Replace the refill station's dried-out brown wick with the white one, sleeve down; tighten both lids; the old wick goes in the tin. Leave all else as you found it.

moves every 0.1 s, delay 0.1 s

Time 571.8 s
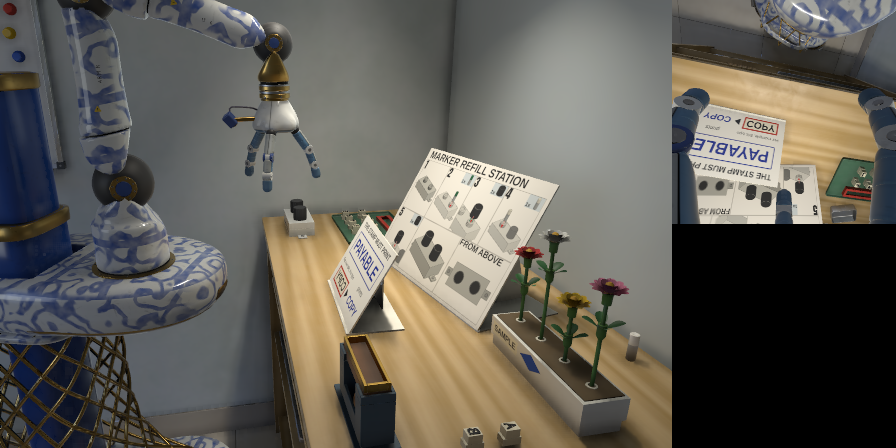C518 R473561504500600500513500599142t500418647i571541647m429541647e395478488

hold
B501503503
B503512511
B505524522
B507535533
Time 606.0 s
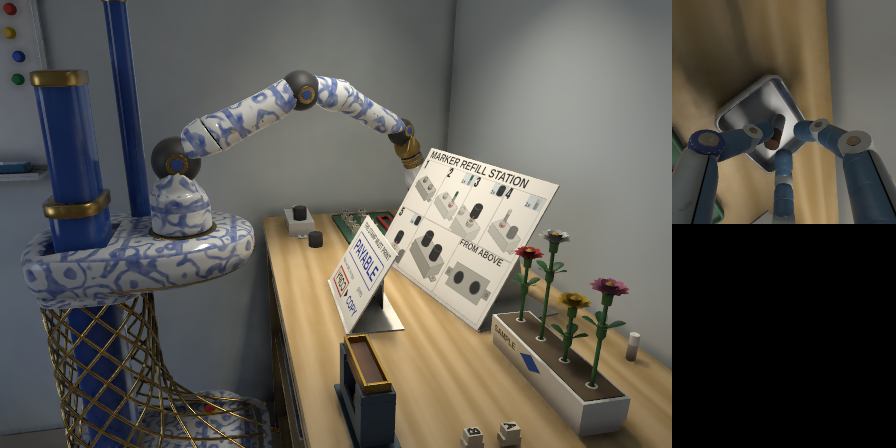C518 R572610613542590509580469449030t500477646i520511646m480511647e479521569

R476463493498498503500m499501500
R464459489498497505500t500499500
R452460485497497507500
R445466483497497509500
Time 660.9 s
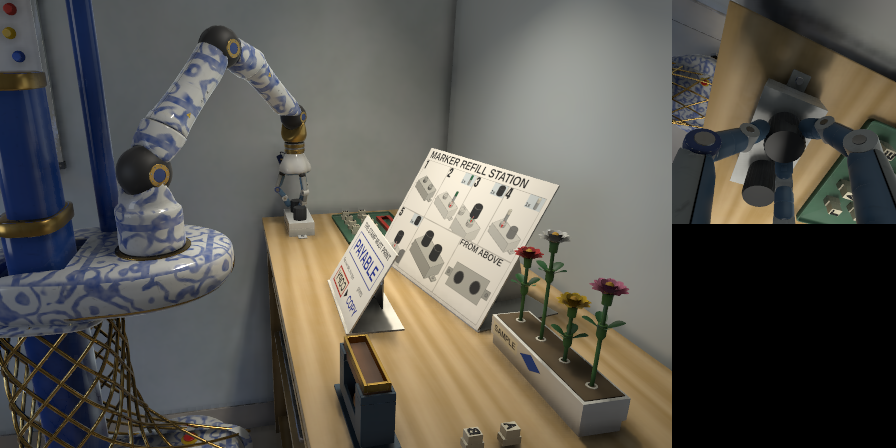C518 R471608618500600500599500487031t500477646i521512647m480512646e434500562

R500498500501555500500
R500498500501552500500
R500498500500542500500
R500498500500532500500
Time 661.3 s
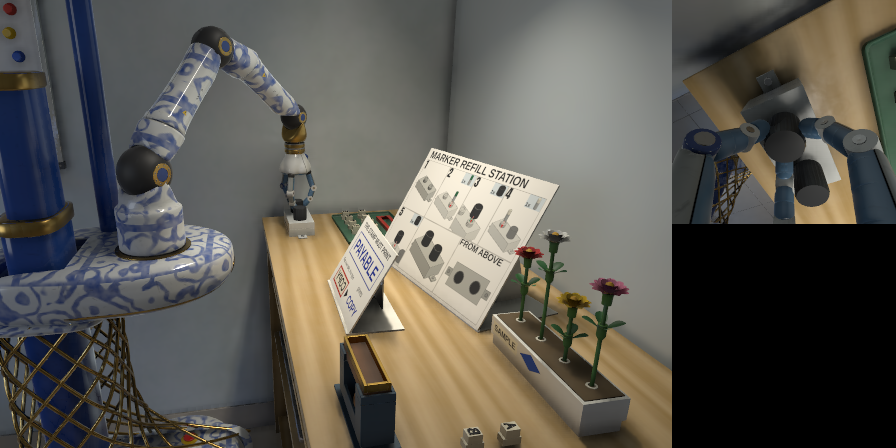C518 R471608618500600500560500420031t500477646i521512647m480512646e429500565

R500498500500528500500t500516493i477489487m522488488
R500498500500528500500
R500498500500528500500
R500498500500527500500t500510496i483493493m516491493
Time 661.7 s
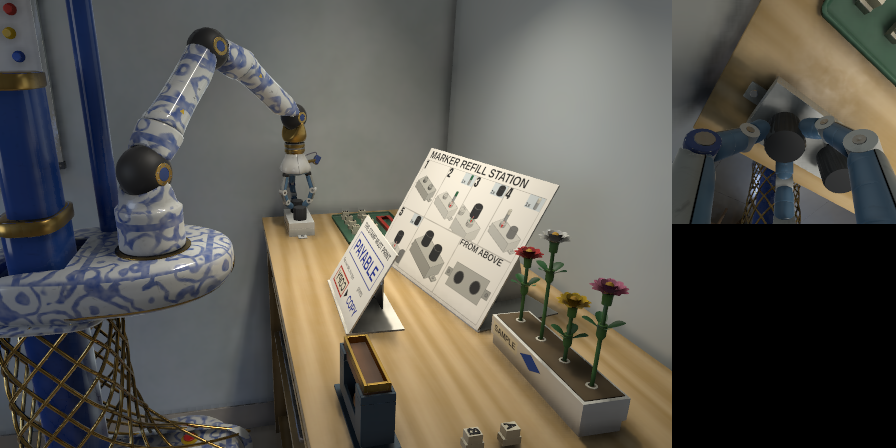C518 R471608618500600500520500402031t500477646i522512647m480512646e426500567

R500498500500527500500t500511496i481493492m516490492
R500498500500527500500t500513495i478492490m518488491
R500498500500527500500t500515493i475492488m519486489
R500498500500528500500t500516493i474491487m520485488
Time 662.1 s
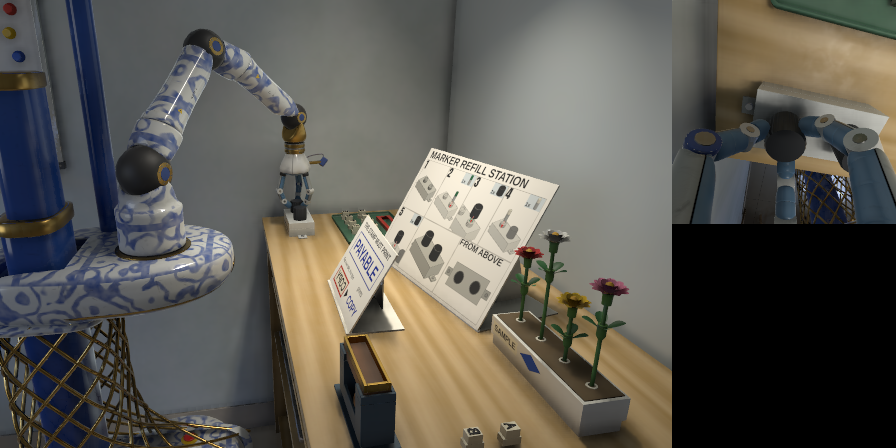C518 R471608619500600500479500402032t500477646i523511647m481513646e424501569

R500498499500528500500i473493487m519484488
R500498499501527500500i472495487m517482489
R500498499500520500500i471497487m515479489
R500498499500514500500i470500488m513477489e492503506
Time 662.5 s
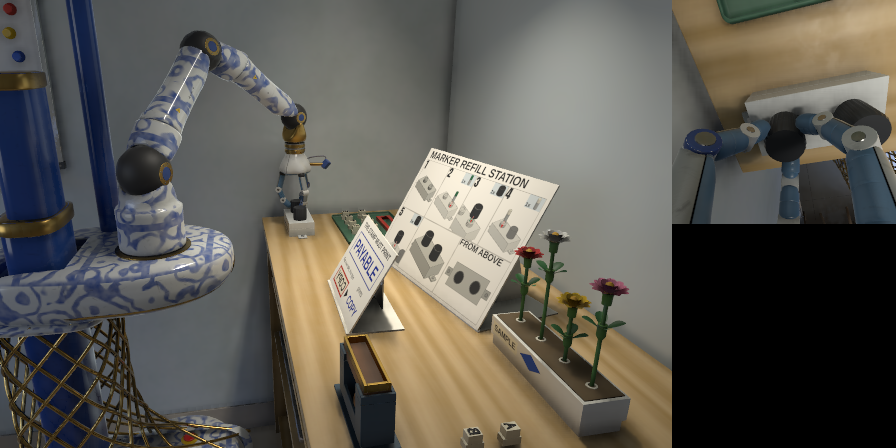C518 R471608619500600501443500418031t500477646i524506646m485518646e421502571

R500500500500500500500i471502488m513475488e500500500
Ri470504488m512473488
Rm512472488
R499499500t501516493i471504488m512471488
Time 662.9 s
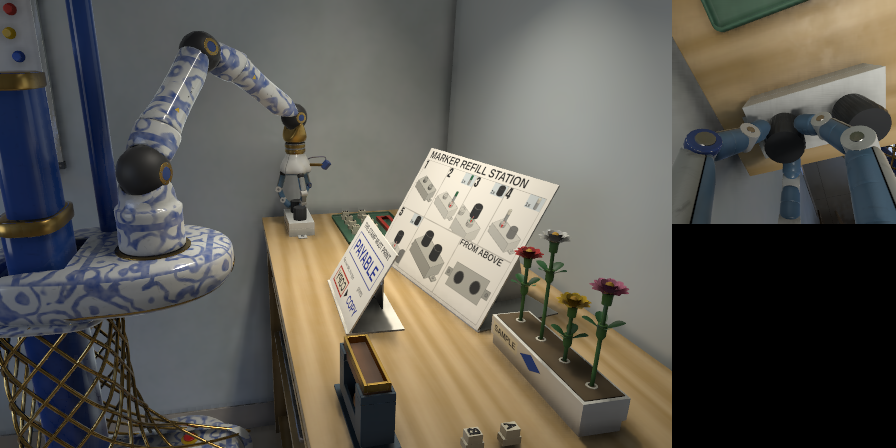C518 R472608618500600500442500418031t500477646i523507646m484518646e422502571

hold
Rt501515493i472502488m513472487
R499499500500501500500t500507497i487499495m507486495
R499499500500500500500t500499500i500499500m501500500
R499500500500499500500i501500500m499501500
R500500500500498500500t500499500i501501500m498501500
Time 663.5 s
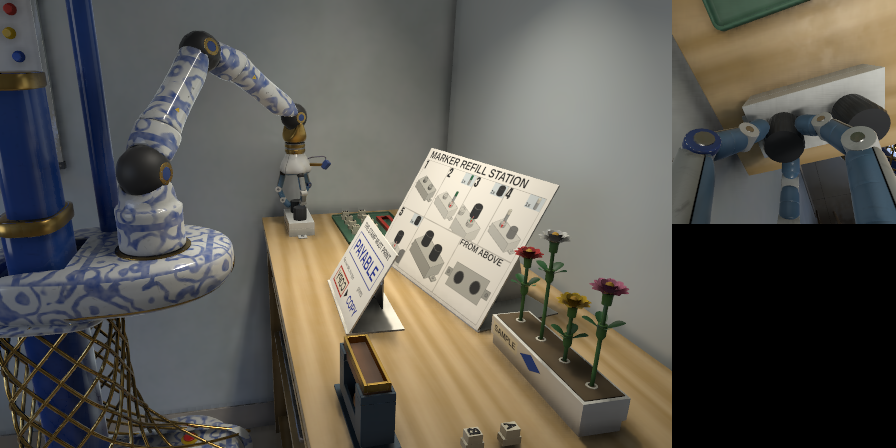C518 R471608618500600500443500418034t500475646i524507647m484519647e421502570

R500500500500498500500t500499500i501502500m497500500
R500500500500498500500t500497500i501503500m496501500
R500497500500494500500t500494500i504507500m493500500
R500493500500489500500t500495500i503507500m493498500
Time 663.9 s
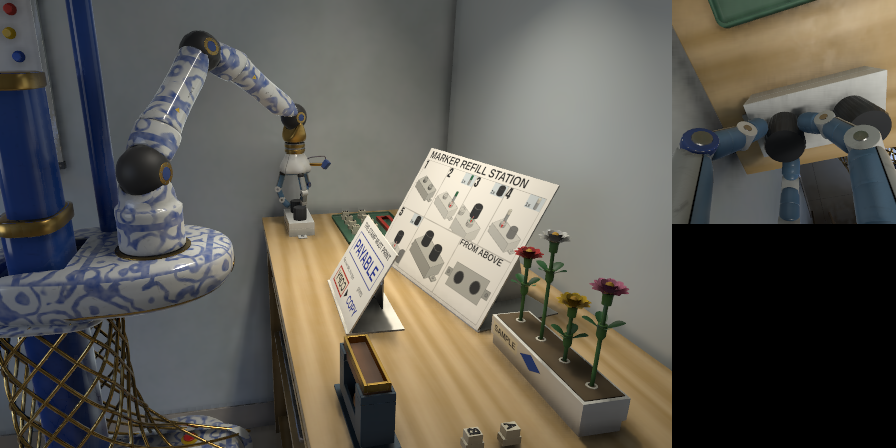C518 R471608619500600500447500415039t500473646i526509647m480520647e422501570

R500487499500480500500i501505500m494497500
R500481499500470500500
R501481494500461500500m498498500
R503485486499454500500
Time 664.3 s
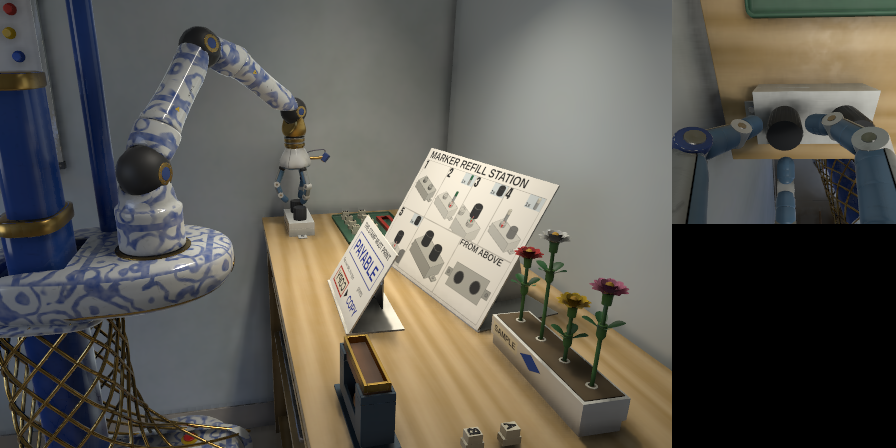C518 R471602618500600501481501402047t500469646i528515647m474517647e423498565

R504490477499451500500
R505495471500449500500
R506501470500449500500
R506505473499449500500
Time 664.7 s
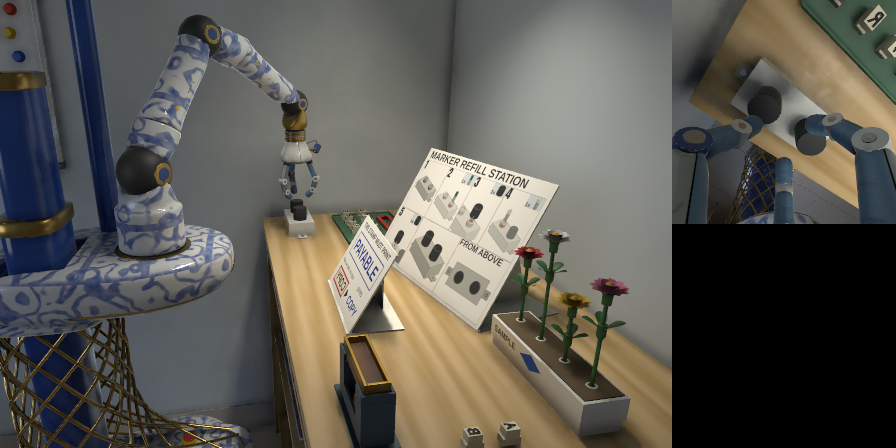C518 R473598608500600501553500415047t500469646i528515647m473516647e427492555

R504511482499451500500
R501518491499455500500
R501519496499464500500
R501515499500476500500
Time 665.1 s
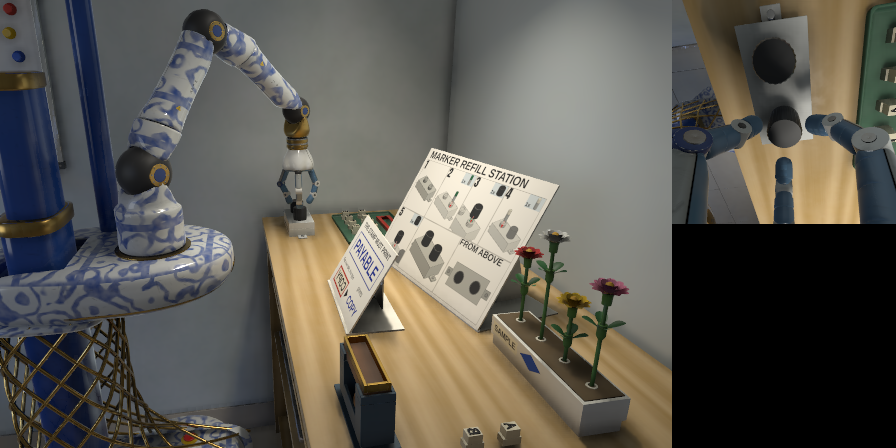C518 R475603601500600500593500464047t500469646i528515647m473516647e431492552

R500509500500486500500
R499503500500494500500
hold
hold
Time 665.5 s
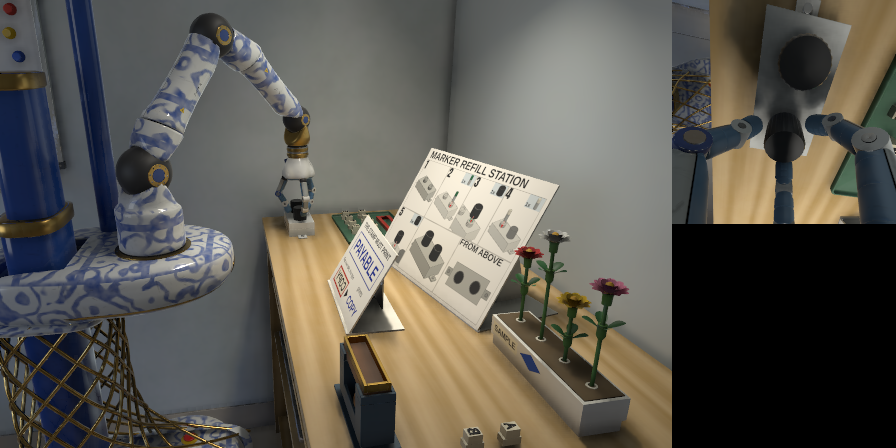C518 R475608601500600500599500488047t500469646i528515647m473516647e433493553

Ri499500500m501500500
R500500500500502500500t500505500i495498500m504497500
hold
R500500500500502500500t500505500i495498500m504497500
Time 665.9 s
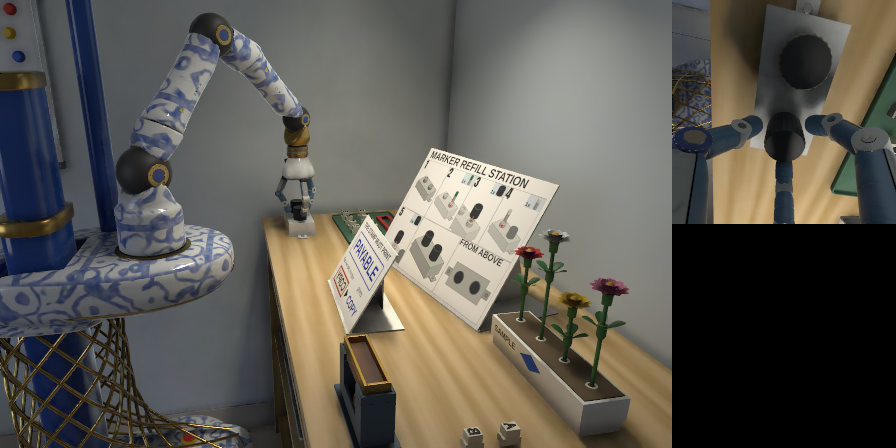C518 R475608601500600500599500486042t500471646i525515647m475514647e433493553

R500500500500503500500t500505500i495497500m505498500
R500500500500504500500t500505500i495497500m505498500
R500499500500505500500t500502500i499500500m501500500
R500500500500510500500t500506497i491495496m509495496
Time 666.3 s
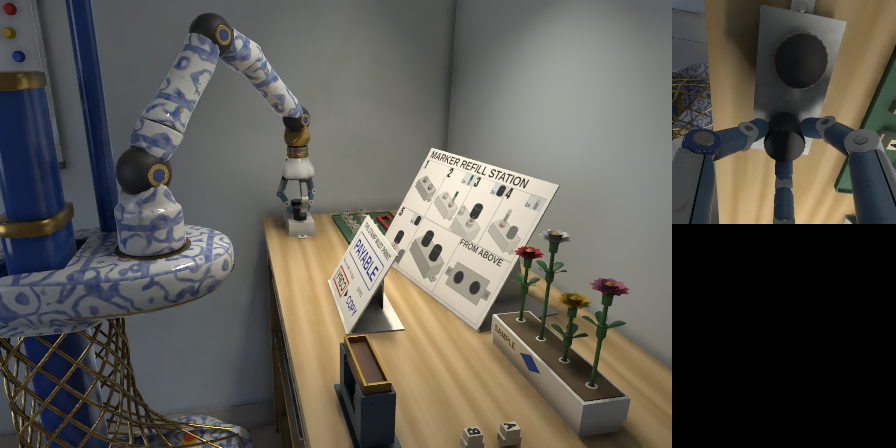C518 R475608601500600500598500482035t500475647i522513647m478513647e433493553

R500500500500516500500t500512494i483491491m516490491
R500500500500519500500t500517492i477488487m522485487
R500499500501520500500i477490488
R500499500501521500500i476492488m518483489
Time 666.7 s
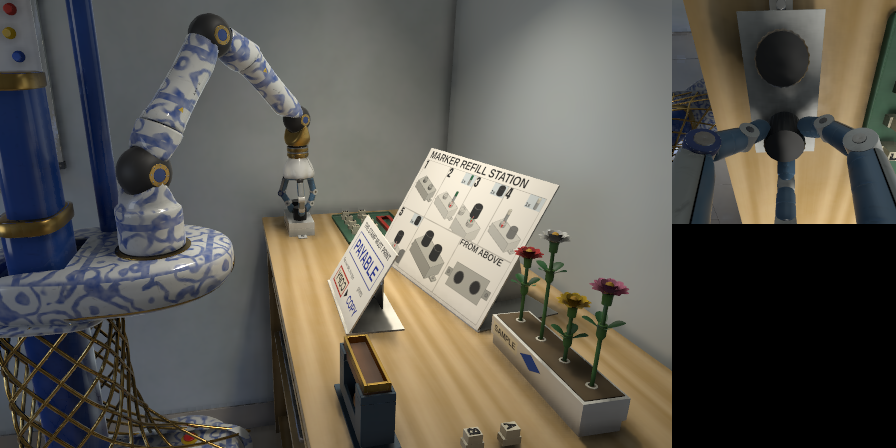C518 R475608601500600500591500459032t500477646i523509646m481515646e431493554

R500499501500520500500i474495488m516482489
R500499501500515500500i473497488m515480489
R501499501500511500500i472499488m513478489
R500499500500508500500
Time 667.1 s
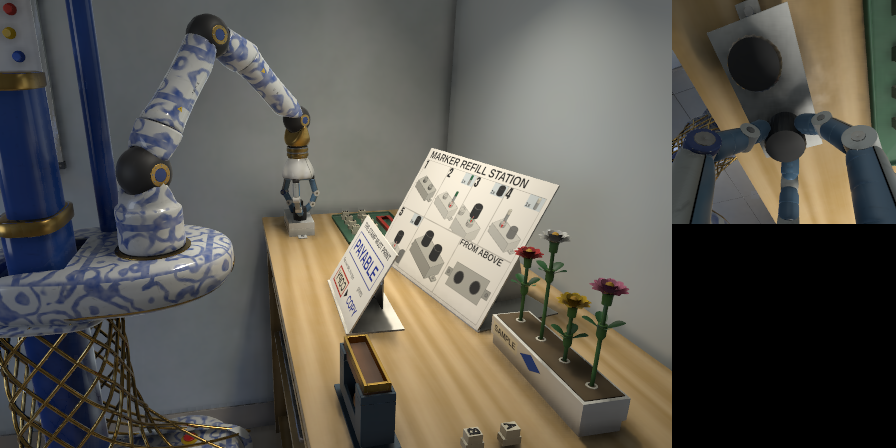C518 R475608601500600500578500438031t500477646i523506646m483518646e430494555

R500498499500508500500i473502489m513475489
R500500500500499500500
Ri472505489m512473488
hold
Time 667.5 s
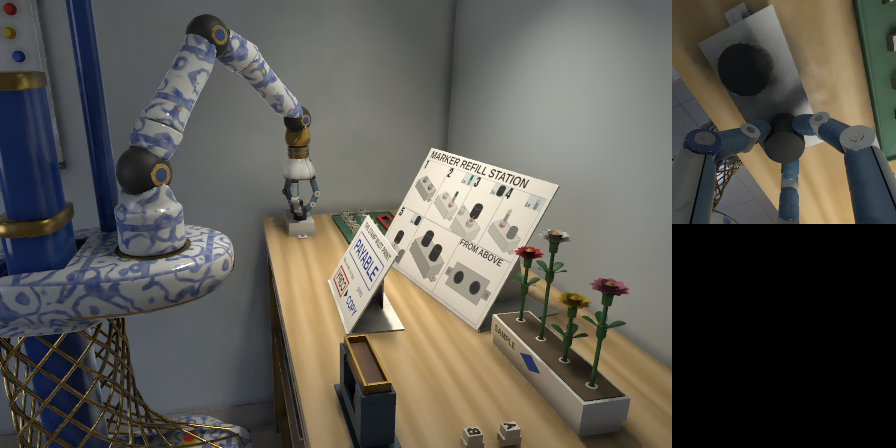C518 R475608601500600500577500436031t500477646i522505645m482517646e431494556

Ri473506489m513472487
hold
R499500499500501500500t500510496i482503494m510481493
R499499499500500500500t500502499i496501499m502496499
R499499499500499500500t500499500i501500500m500501500
